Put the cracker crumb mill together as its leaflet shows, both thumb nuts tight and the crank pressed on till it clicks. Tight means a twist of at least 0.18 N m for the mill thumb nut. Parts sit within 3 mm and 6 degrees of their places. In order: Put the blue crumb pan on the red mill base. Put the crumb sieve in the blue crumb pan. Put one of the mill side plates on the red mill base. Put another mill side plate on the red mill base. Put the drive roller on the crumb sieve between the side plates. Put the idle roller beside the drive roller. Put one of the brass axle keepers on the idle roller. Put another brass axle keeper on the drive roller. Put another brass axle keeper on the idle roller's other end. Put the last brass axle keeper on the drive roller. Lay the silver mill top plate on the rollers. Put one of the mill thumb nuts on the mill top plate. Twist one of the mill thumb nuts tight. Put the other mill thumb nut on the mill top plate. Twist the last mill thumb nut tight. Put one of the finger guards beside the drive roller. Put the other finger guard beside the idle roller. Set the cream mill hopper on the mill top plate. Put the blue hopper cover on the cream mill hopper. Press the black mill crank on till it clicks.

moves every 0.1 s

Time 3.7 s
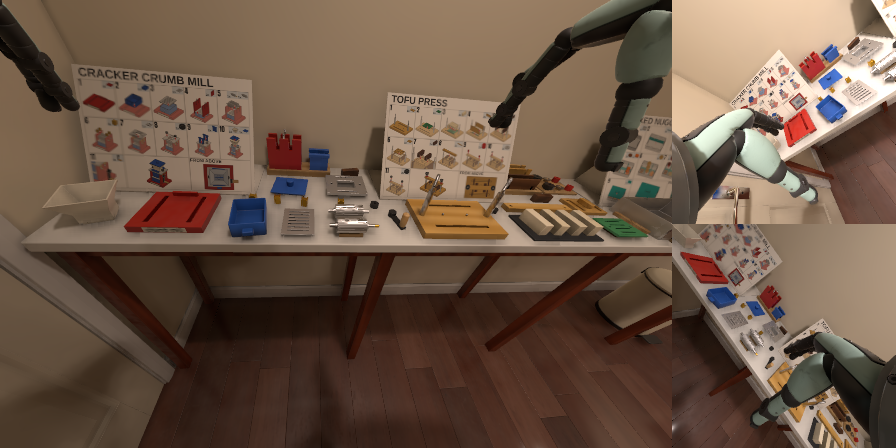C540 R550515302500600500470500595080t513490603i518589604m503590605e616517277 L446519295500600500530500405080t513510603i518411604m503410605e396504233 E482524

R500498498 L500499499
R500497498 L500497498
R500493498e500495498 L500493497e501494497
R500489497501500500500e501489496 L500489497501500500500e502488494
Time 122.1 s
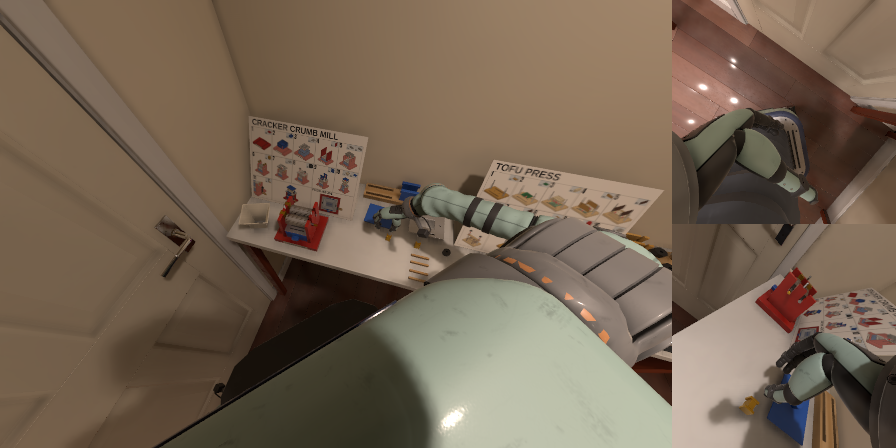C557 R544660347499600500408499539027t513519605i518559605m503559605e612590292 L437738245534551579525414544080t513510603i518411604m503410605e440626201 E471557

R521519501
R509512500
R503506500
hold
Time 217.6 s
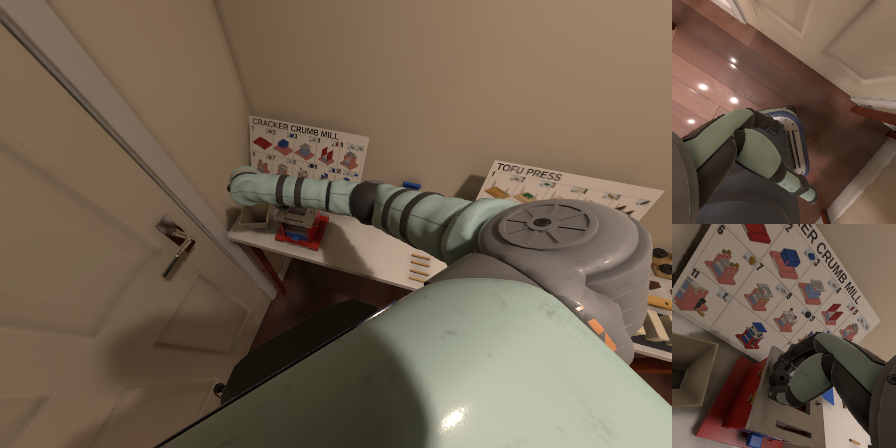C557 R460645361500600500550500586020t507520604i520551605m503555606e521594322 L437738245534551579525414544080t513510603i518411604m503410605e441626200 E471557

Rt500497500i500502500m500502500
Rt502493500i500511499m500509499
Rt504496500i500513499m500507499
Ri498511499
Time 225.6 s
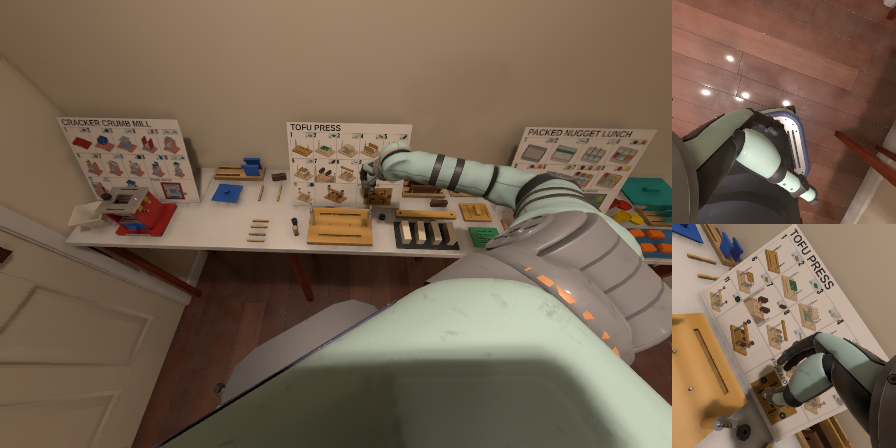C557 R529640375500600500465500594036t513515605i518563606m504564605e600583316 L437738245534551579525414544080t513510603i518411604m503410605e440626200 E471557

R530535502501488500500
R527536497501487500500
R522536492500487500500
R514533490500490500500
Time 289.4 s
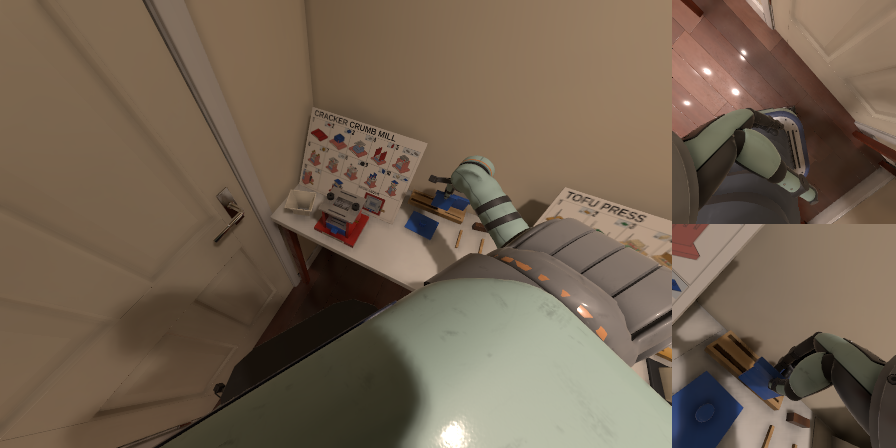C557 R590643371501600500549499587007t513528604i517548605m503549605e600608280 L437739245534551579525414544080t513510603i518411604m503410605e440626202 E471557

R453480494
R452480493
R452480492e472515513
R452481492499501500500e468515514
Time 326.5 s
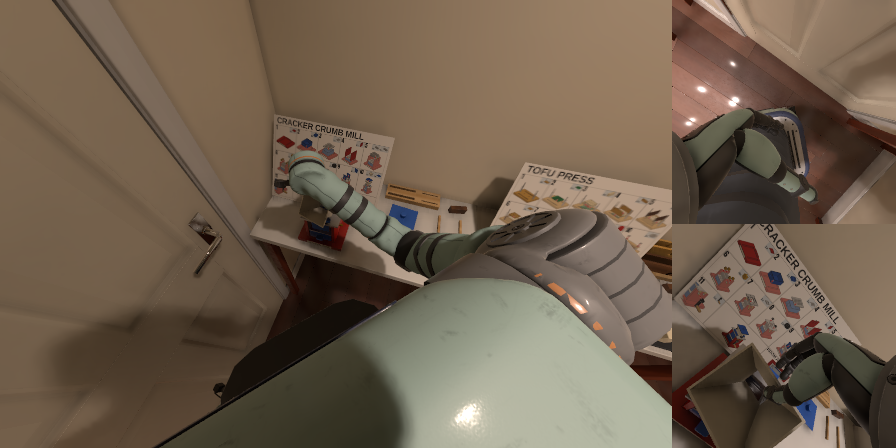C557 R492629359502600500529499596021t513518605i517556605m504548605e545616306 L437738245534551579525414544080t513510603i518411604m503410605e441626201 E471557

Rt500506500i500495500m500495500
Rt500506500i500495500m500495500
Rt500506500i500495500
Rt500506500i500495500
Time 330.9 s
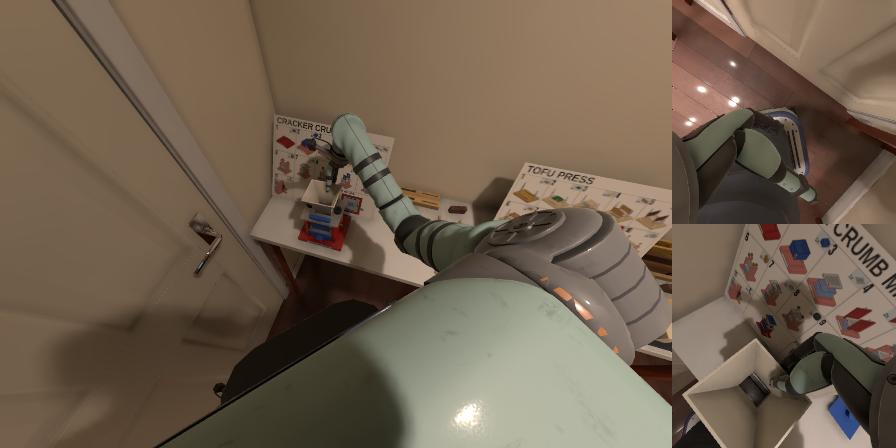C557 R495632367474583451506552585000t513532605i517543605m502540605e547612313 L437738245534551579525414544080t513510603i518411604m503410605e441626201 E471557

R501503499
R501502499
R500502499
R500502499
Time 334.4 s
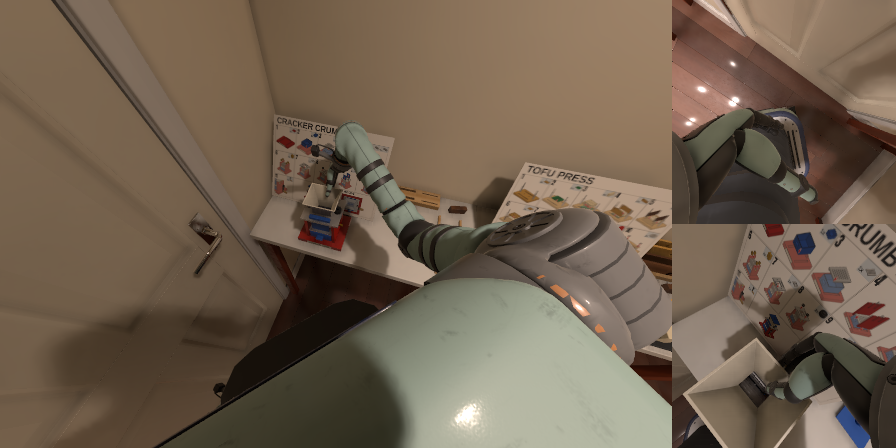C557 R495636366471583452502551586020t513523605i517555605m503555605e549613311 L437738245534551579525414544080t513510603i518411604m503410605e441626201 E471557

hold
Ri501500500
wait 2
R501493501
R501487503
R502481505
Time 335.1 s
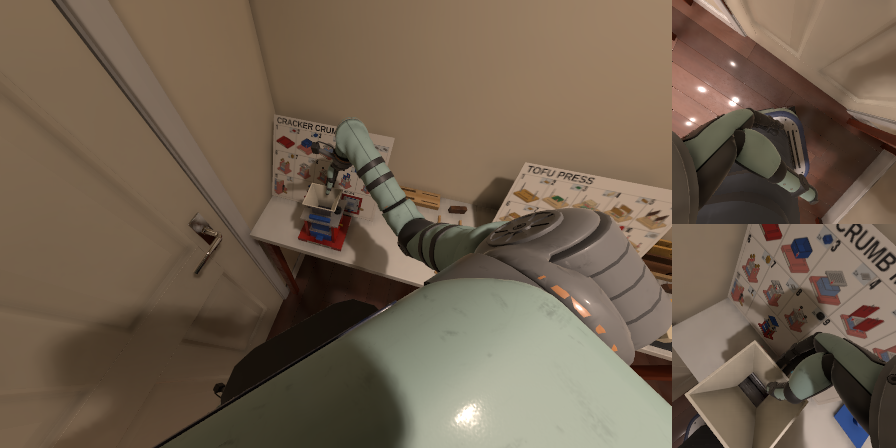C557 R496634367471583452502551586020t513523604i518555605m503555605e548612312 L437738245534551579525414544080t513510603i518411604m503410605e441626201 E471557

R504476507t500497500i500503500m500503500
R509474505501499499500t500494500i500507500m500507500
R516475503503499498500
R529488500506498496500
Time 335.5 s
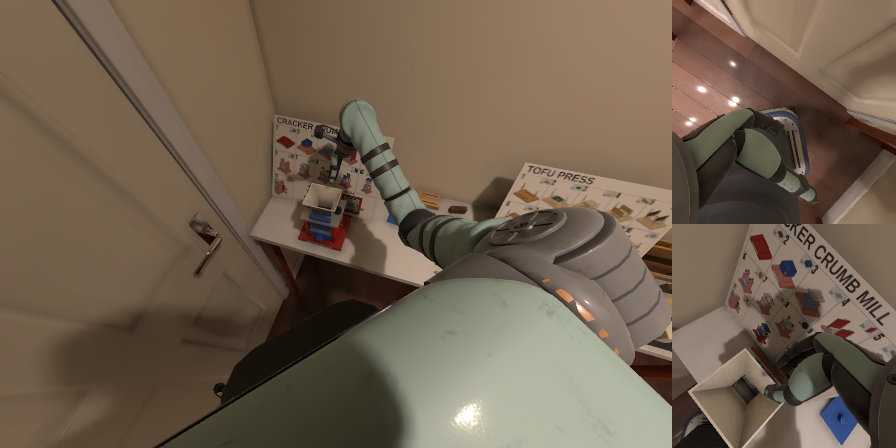C557 R500624370472584453502549587030t513518604i518561605m503561605e550609316 L437738245534551579525414544080t513510603i518411604m503410605e441626201 E471557

R542503498509497495500e526510486
R547512496511497494500
R546518495511496494500
R545521495510495494500
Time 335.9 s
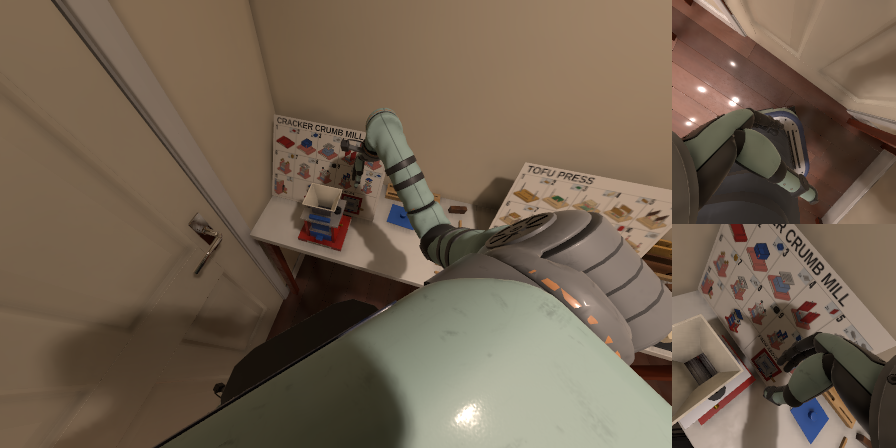C557 R519629369482592466501534594033t513517604i518562605m503562605e563614307 L437738245534551579525414544080t513510603i518411604m503410605e440626201 E471557

R544523495510495494500
R543524496511495495500
R543525496511495495500
R543526497510495495500
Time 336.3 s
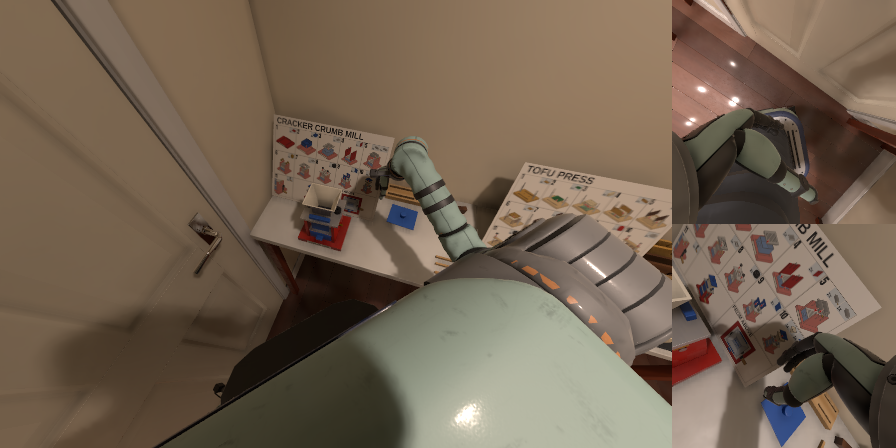C557 R539640368492598481496519598033t513517604i518562605m503562605e580616294 L437738245534551579525414544080t513510603i518411604m503410605e440626201 E471557

R542526499510494496500
R541528502510494497500
R538530503509495497500
R531531504507496498500
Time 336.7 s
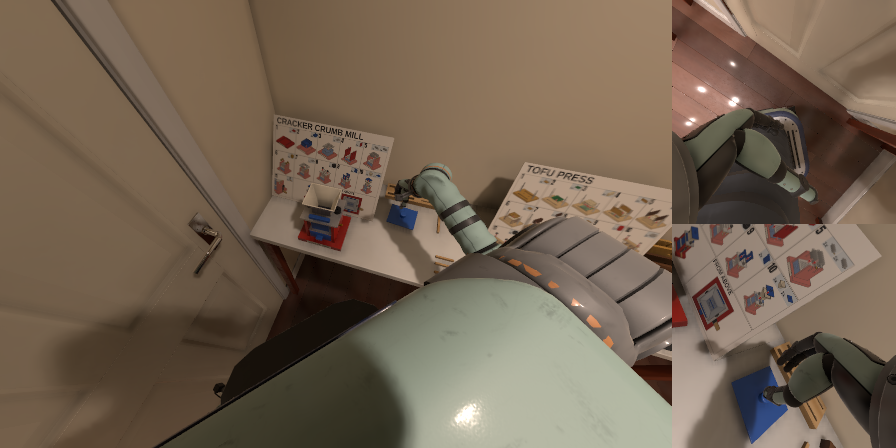C557 R556651370498600493489507599033t513517604i518562605m503562605e592614282 L437738245534551579525414544080t513510603i518411604m503410605e440626201 E471557

R522529504505497499500
R512522503503499499500
R504514501
R500506500501500500500
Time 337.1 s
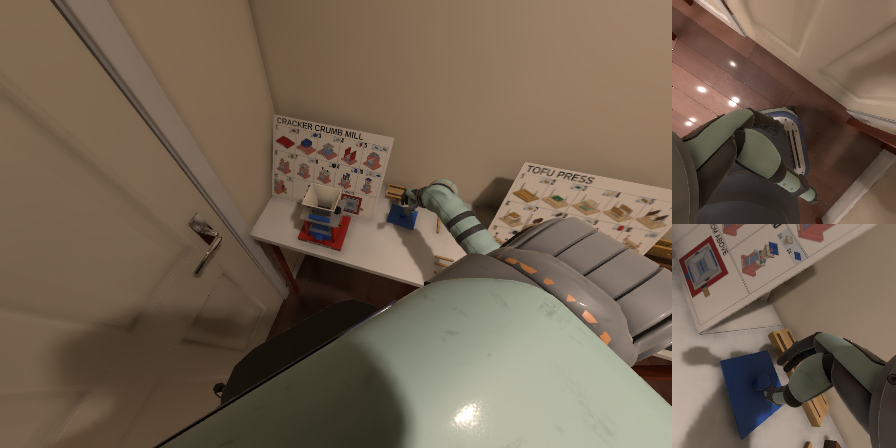C557 R564664371500600499485501599033t513517604i518562605m503562605e593614280 L437738245534551579525414544080t513510603i518411604m503410605e440626201 E471557

hold
hold
hold
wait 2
R498499501
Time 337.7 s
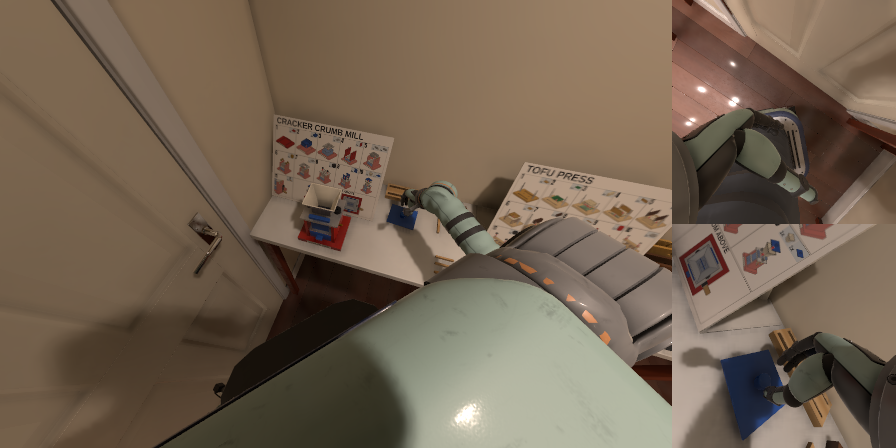C557 R565664371500600500485500599033t513517604i518562605m503562605e593614279 L437738245534551579525414544080t513510603i518411604m503410605e440626201 E471557

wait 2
R499498500
hold
R499499500
R500503501
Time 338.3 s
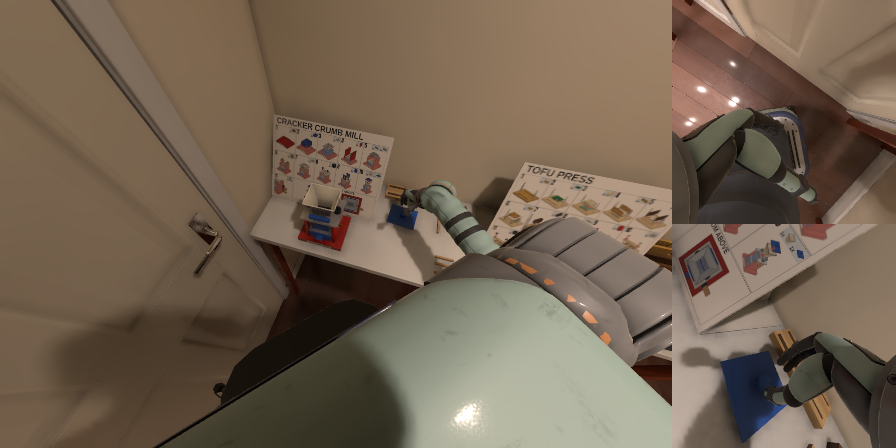C557 R564664372500600500485500599033t513517604i518562605m503562605e593614280 L437738245534551579525414544080t513510603i518411604m503410605e440626201 E471557

R500509501500501500500
R500514501
R499515500
R499514500
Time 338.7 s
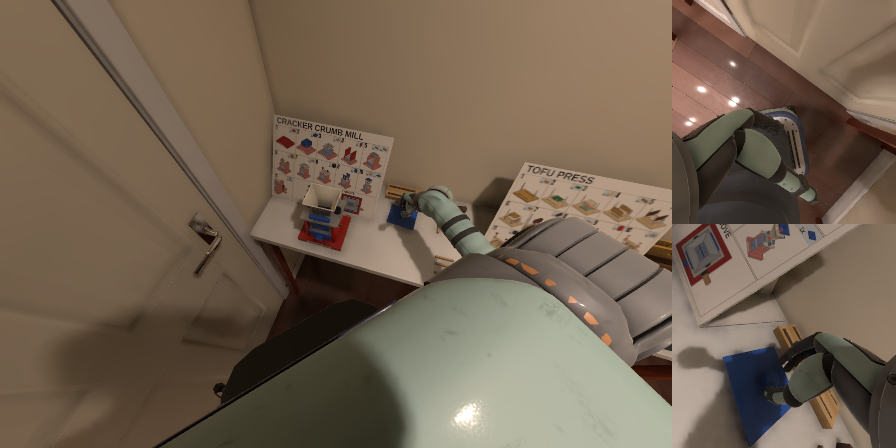C557 R564670372500600500486500599033t513517604i518562605m503562605e591615280 L437738245534551579525414544080t513510603i518411604m503410605e440626201 E471557

R499511500
R499505499
hold
R500499500
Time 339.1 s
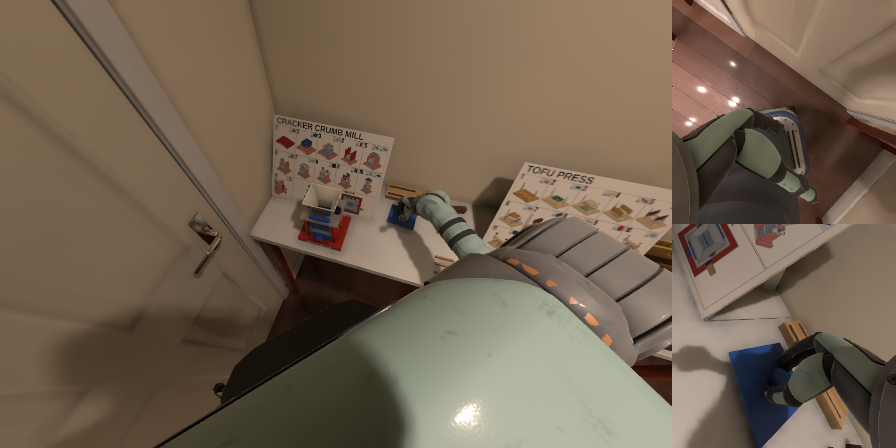C557 R564674372500600500486500599033t513517604i518562605m503562605e590616281 L437738245534551579525414544080t513510603i518411604m503410605e440626201 E471557

Rt500503500i500497500m500498500
Rt500505500i500495500m500495500
Rt500505500i500495500
Rt500504500i500495500m500495500
Rt500504500i500495500m500495500
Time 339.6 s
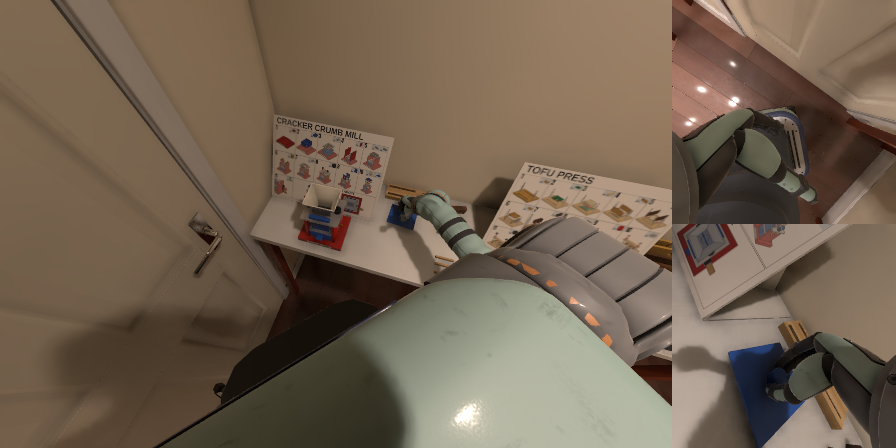C557 R564674372500600500486500599023t513522604i518557605m503557605e590615281 L437738245534551579525414544080t513510603i518411604m503410605e440626201 E471557

Rt500504500i500495500m500495500
Rt500504500i500495500m500495500
Rt500499500i500499500m500495500
Rt500504499i499496499m500499500
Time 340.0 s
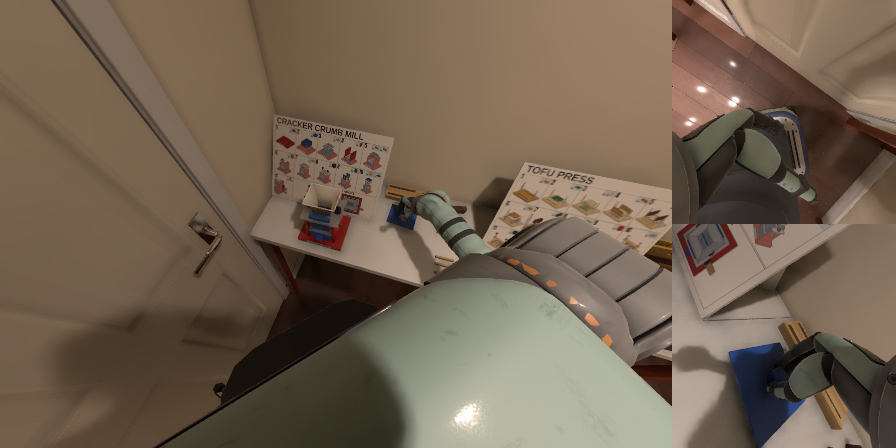C557 R564674372500600500486500599018t513522605i518553606m503552606e590615281 L437738245534551579525414544080t513510603i518411604m503410605e440626201 E471557

Rt501513496i499492497m500498498
Rt502520494i499489496m501497498
Rt501515495i500491497
Rt501514496m500496498
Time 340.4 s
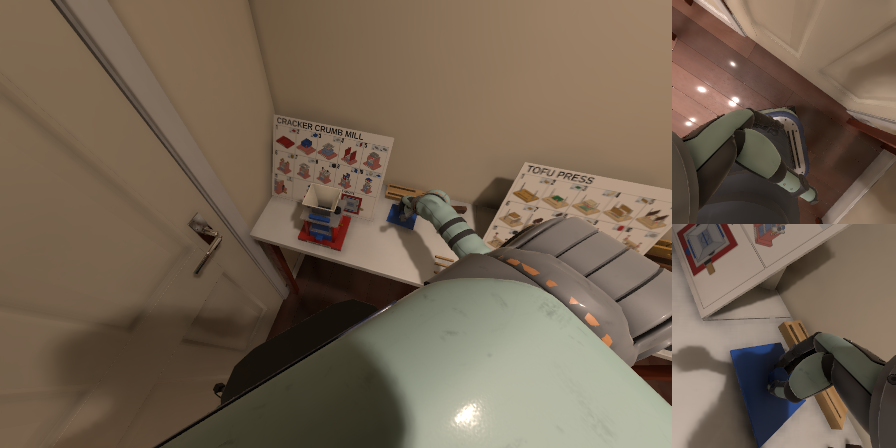C557 R564674372500600500486500599015t513525604i518553605m504553605e590615281 L437738245534551579525414544080t513510603i518411604m503410605e440626201 E471557

Rm500495498
Ri499490497
hold
Rt501515496
R499497500t501516495
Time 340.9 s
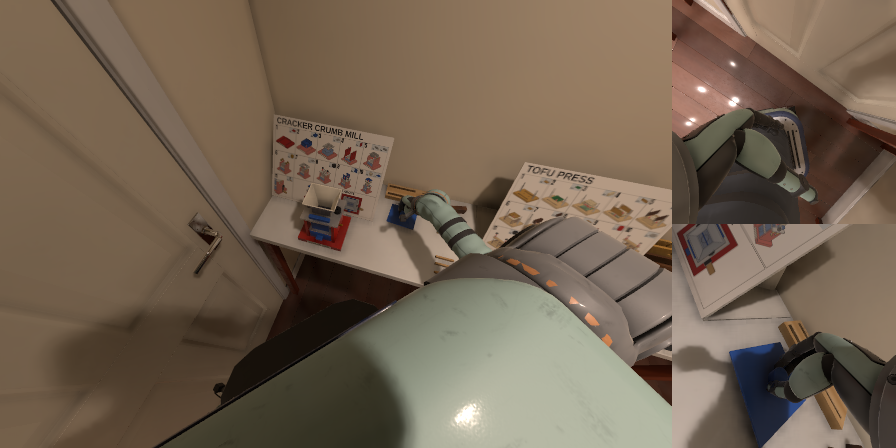C557 R564674372500600500486500599015t513525604i518552605m503553605e590615281 L437738245534551579525414544080t513510603i518411604m503410605e440626201 E471557

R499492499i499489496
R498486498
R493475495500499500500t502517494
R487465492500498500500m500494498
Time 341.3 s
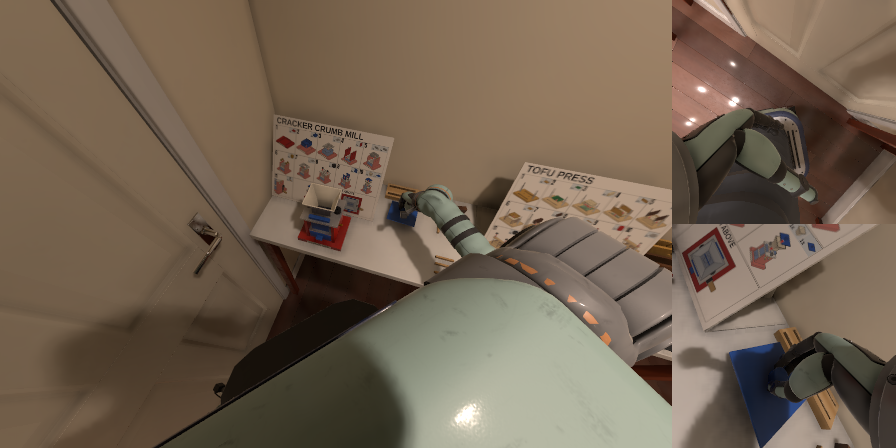C557 R562666371500600500485500599014t513525604i518552605m503553605e591615279 L437738245534551579525414544080t513510603i518411604m503410605e440626201 E471557

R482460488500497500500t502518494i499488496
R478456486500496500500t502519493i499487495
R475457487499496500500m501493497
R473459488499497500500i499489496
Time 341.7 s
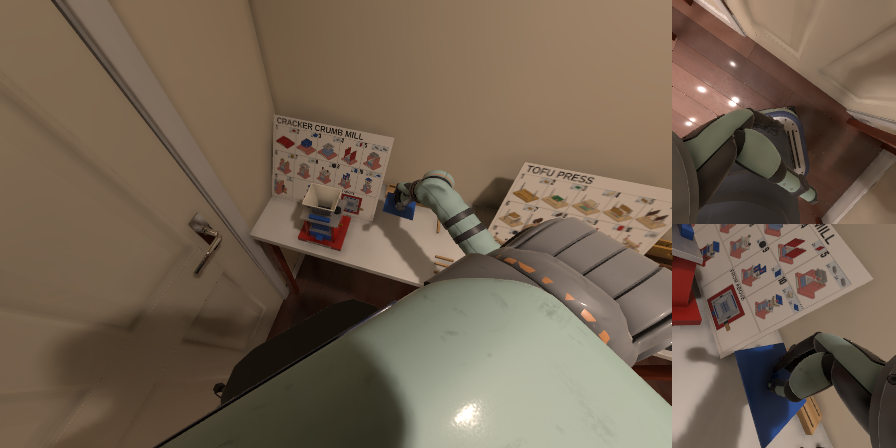C557 R553648365500600500480500598010t514528604i518547604m503554605e593614278 L437738245534551579525414544080t513510603i518411604m503410605e440626201 E471557

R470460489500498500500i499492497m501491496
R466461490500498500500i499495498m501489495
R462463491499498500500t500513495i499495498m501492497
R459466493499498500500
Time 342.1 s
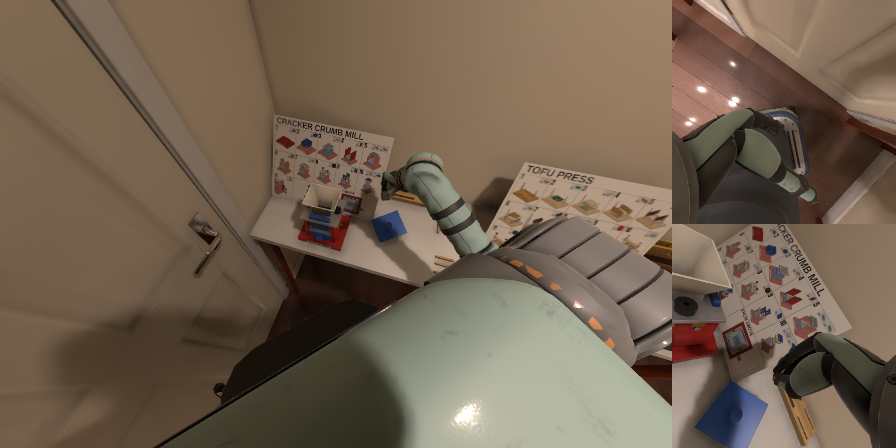C557 R538631361500600500477500597000t513538601i517545603m504545602e588615284 L437738245534551579525414544080t513510603i518411604m503410605e440626201 E471557

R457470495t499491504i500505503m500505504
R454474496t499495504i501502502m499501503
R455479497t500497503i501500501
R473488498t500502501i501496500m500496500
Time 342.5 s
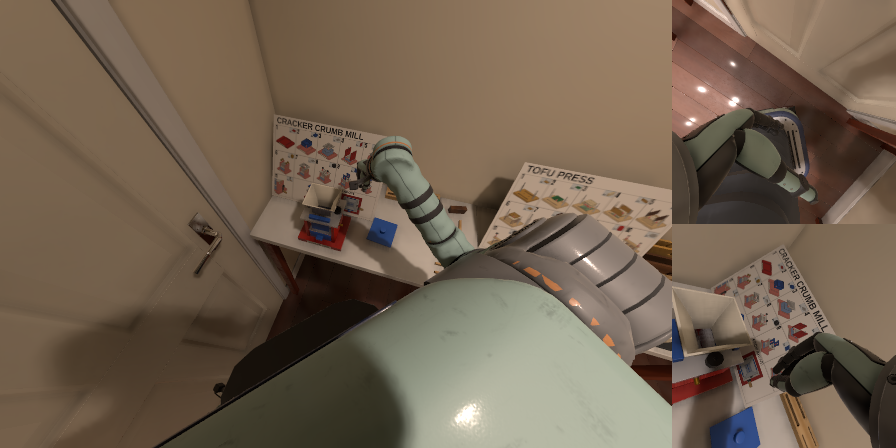C557 R519622359500600500476500597001t513533604i518547605m503547605e573618296 L437738245534551579525414544080t513510603i518411604m503410605e441626201 E471557

R492496499t500504500m500496500
R500499499t500504500i500496500m500496500
Rt500504499i499498499m500499500
R502499499500501500500m500501500
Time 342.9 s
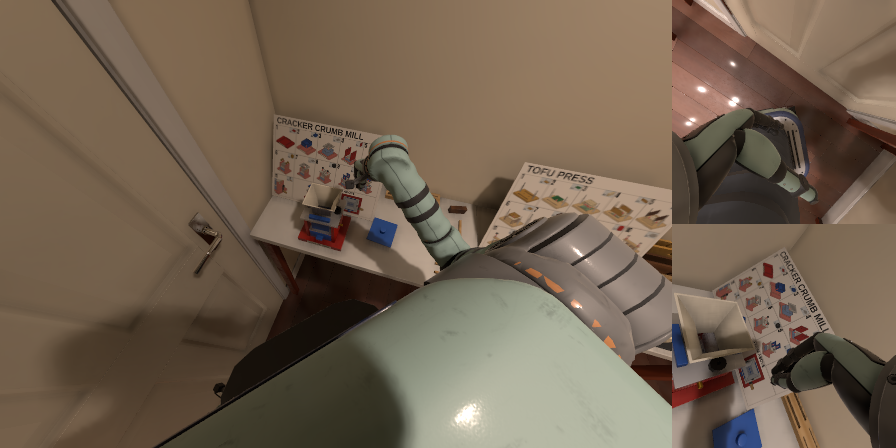C557 R519621359500600500477500597000t512536604i518544605m503543605e571618297 L437738245534551579525414544080t513510603i518411604m503410605e440626201 E471557

R503500499500503500500t501496499i500505500m500507500
R505505499500505500500t500486500i500513500m500513500
R509517498500508500500t500481500i500514500m500517500
R513528497500511500500i500513500
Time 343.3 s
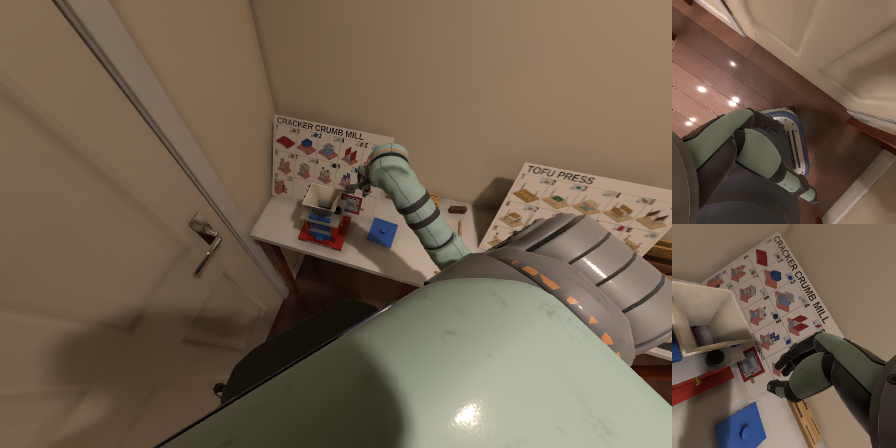C557 R522627358500600500487500599022t512522604i518556605m503558605e573619293 L437738245534551579525414544080t513510603i518411604m503410605e441626201 E471557

R518537497500514500500t500491500
R522541496500516500500
R524541495501517500500e513502475
R524540495501517500500i500501500e511501478
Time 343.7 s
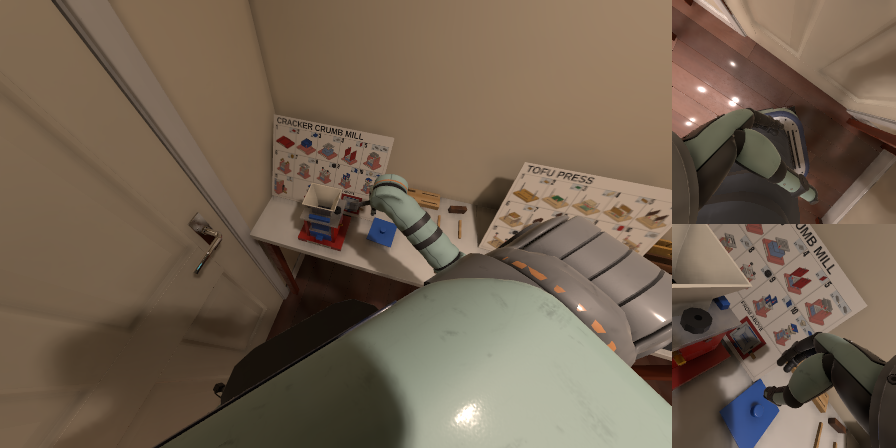C557 R532646357500600500511500599032t512517604i518562605m503562605e578621282 L437738245534551579525414544080t513510603i518411604m503410605e440626201 E471557

R525537496500517500500e506502480
R524534496500517500500e502502482
R521530496500514500500
R516524497500510500500
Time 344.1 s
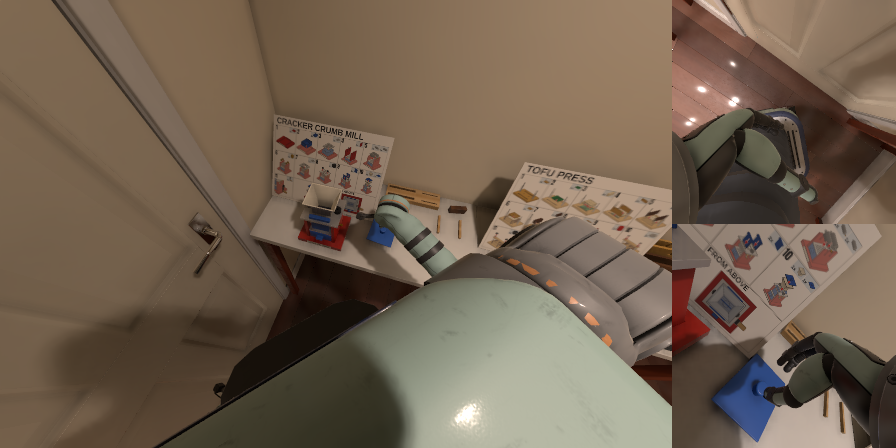C557 R541659355500600500532500595033t512516604i518562605m503562605e580621275 L437738245534551579525414544080t513510603i518411604m503410605e440626201 E471557

R509517498500506500500
R504510499501503500500
hold
R500500500
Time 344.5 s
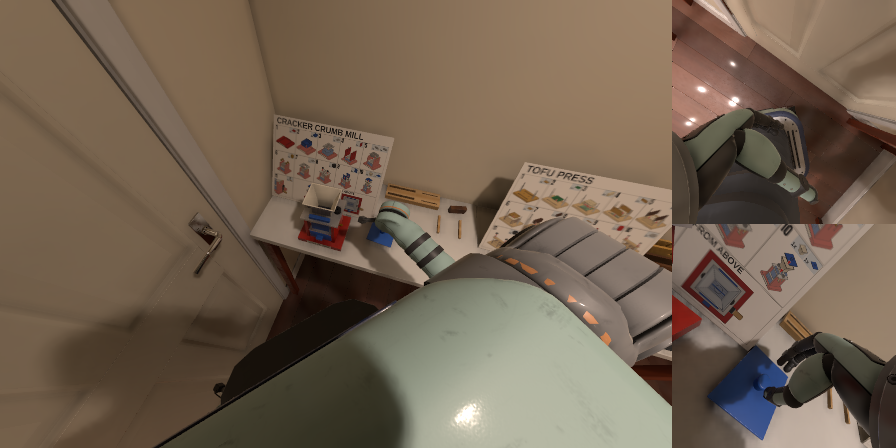C557 R544665355500600500538500593033t512516604i518562605m503562605e580622273 L437738245534551579525414544080t513510603i518411604m503410605e440626201 E471557

hold
hold
R499503501
R499509501499500499500
R499514501
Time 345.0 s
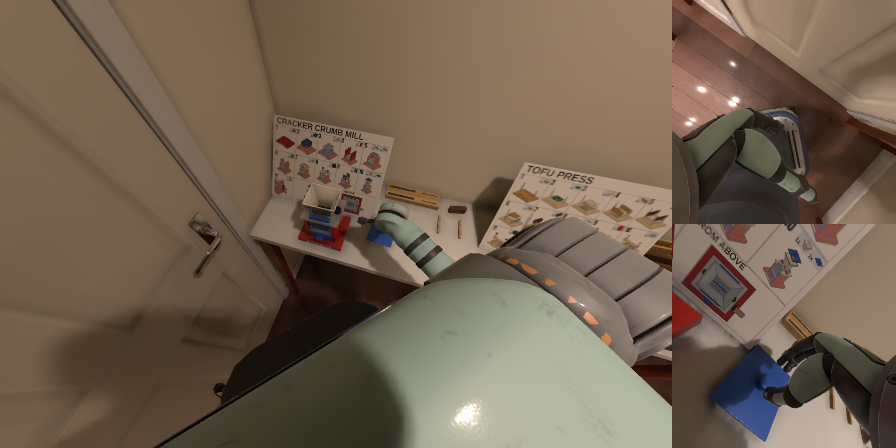C557 R544667355500600500538500593033t512516604i518562605m503562605e579622273 L437738245534551579525414544080t513510603i518411604m503410605e440626201 E471557

R499516500
R499514500e502499503
R500510500
R500505500
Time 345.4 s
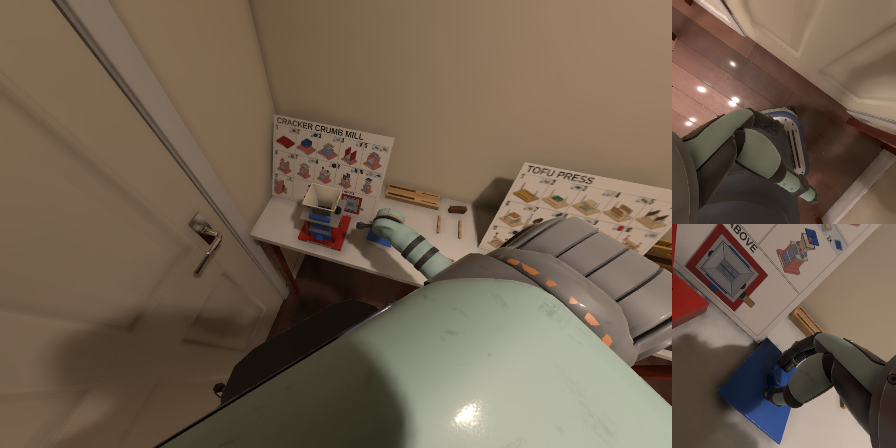C557 R544674355500600499538500593033t512516604i518562605m503562605e579622274 L437738245534551579525414544080t513510603i518411604m503410605e440626201 E471557

hold
hold
Rt500503500i500498500m500498500
Rt500505500i500496500m500495500
Ri500496500
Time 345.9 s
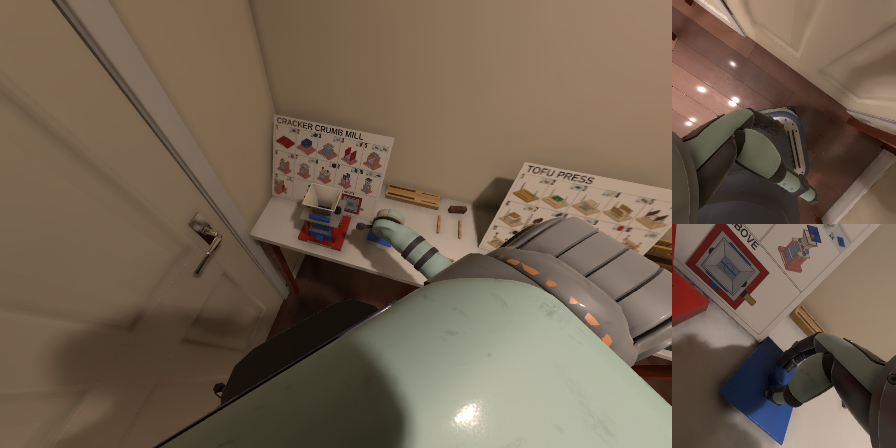C557 R544674355500600499538500593029t512519604i518561605m503560605e579622274 L437738245534551579525414544080t513510603i518411604m503410605e440626201 E471557

Rt500504500i500496500m500495500
Rt500504500i500496500m500495500
Ri500496500
Rt500504500i500496500m500495500
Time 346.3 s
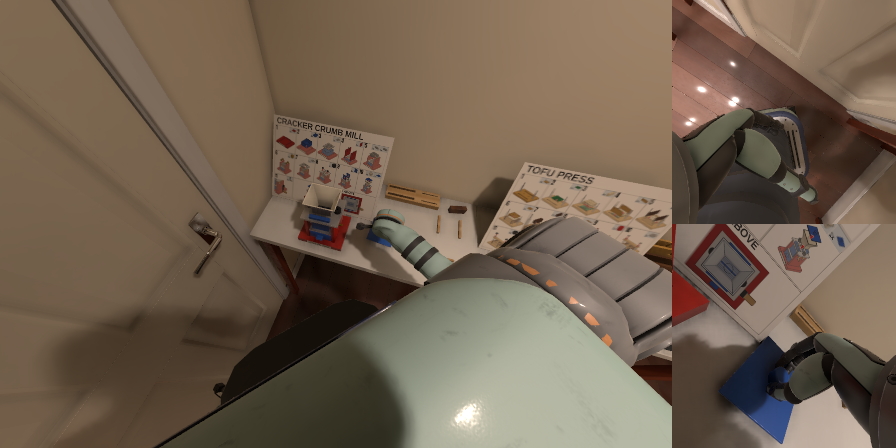C557 R544674355500600499538500593019t513523604i518556605m503554605e579622274 L437738245534551579525414544080t513510603i518411604m503410605e440626201 E471557

Ri500496500m500495500
Rt500499500i500496500m500501500
Rt500504499i500498499m500499499
Rt501513496i500494498m500497498
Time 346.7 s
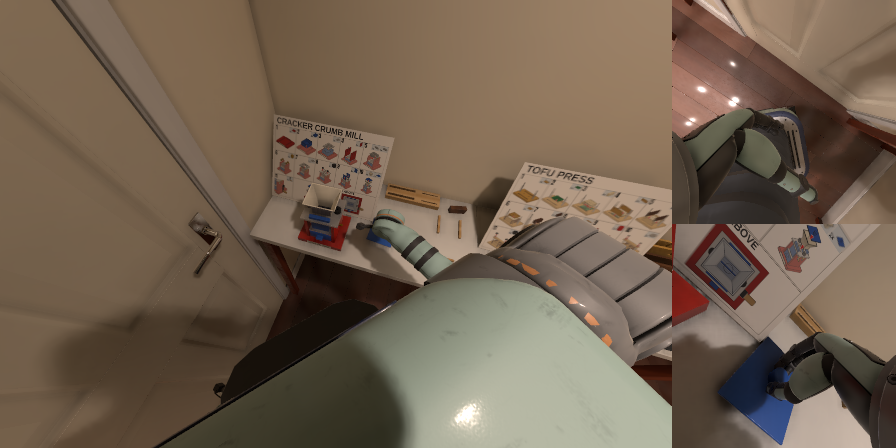C557 R544674355500600499538500593017t513523604i518553605m503553605e579622274 L437738245534551579525414544080t513510603i518411604m503410605e440626201 E471557

Rt502519494i499491497m500494498
Rt501514496i499493498m500495498
Ri499492497
hold
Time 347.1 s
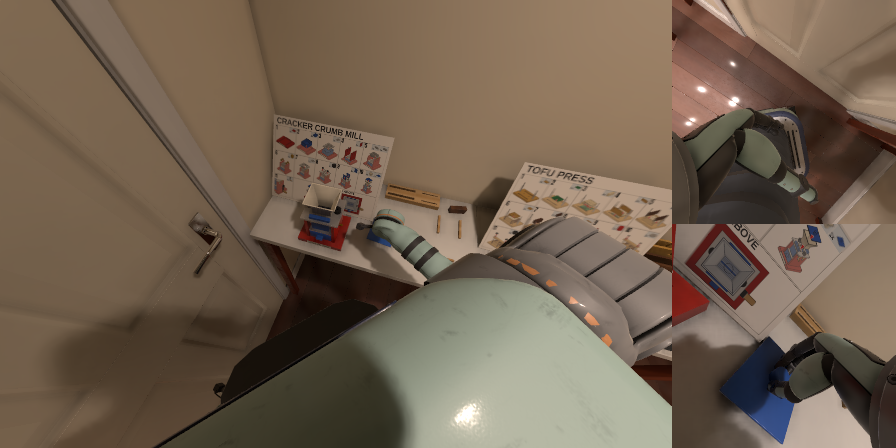C557 R544674355500600500538500593015t513525604i517553605m503553605e579622274 L437738245534551579525414544080t513510603i518411604m503410605e440626201 E471557

Rm501495498
hold
hold
hold
R500499500
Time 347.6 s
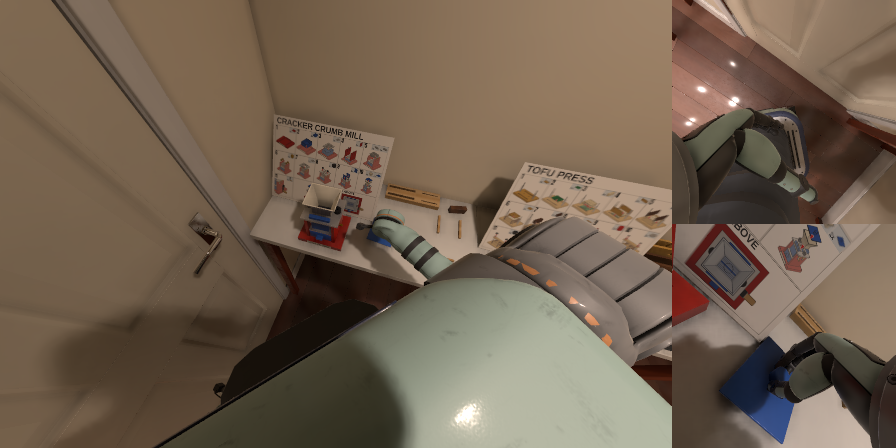C557 R544674355500600499538500593015t513525604i517553605m503553605e579622274 L437738245534551579525414544080t513510603i518411604m503410605e440626201 E471557

hold
hold
R500493499
R500487500
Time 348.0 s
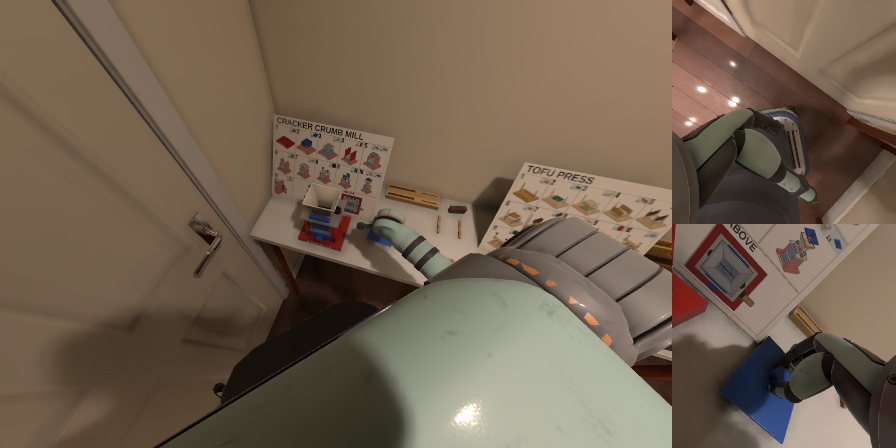C557 R544673355500600500538500593015t513525604i517553605m503553605e580622274 L437738245534551579525414544080t513510603i518411604m503410605e440626201 E471557

R500482502500498500500
R499478504500496500500
R497472508500492500500
R496467511500488500500e513492515
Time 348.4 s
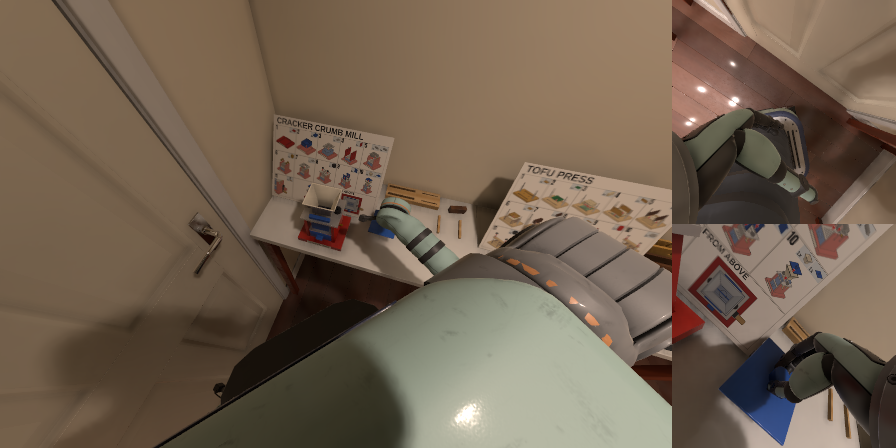C557 R543664357500600500531500595015t513525604i517553605m503553605e581621276 L437738245534551579525414544080t513510603i518411604m503410605e440626201 E471557

R494465512500485500500t501515495i500491497m500494498
R492464513500483500500t500517495i500490497
R490464512500482500500t501519493i500488496m500493497
R488465510500482500500
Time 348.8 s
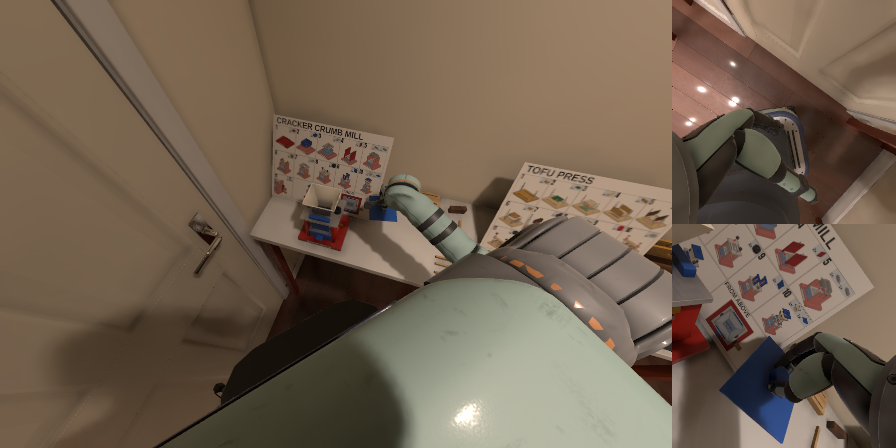C557 R539647363501600500503500600014t513526604i518552605m503552605e587616284 L437738245534551579525414544080t513510603i518411604m503410605e440626201 E471557

R486468509500482500500
R485471507499482500500
R484472506499482500500e508485523
R483474505500482501500e507485523
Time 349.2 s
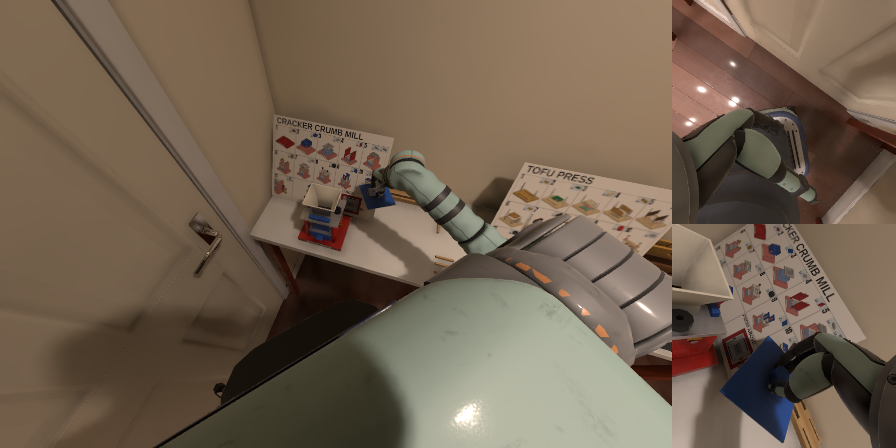C557 R533635366501600500475501597014t513526604i519552605m503552605e590611294 L437738245534551579525414544080t513510603i518411604m503410605e440626201 E471557

R481476503500482501500
R480478502500482500500
R480479501500482500500
R479481499500482500500
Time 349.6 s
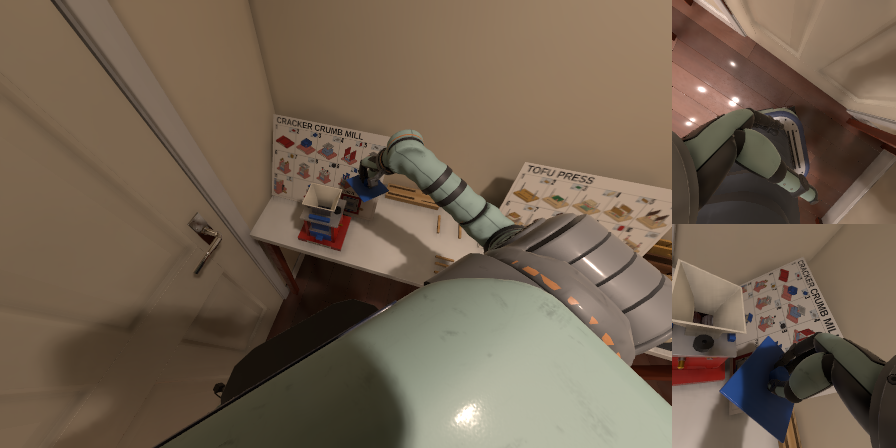C557 R524625367501600500449500586014t513526604i519552605m503552605e591605303 L437738245534551579525414544080t513510603i518411604m503410605e440626201 E471557

R477484498500483500500
R476486497500483501500
R475488496499482501500
R474489495499482500500
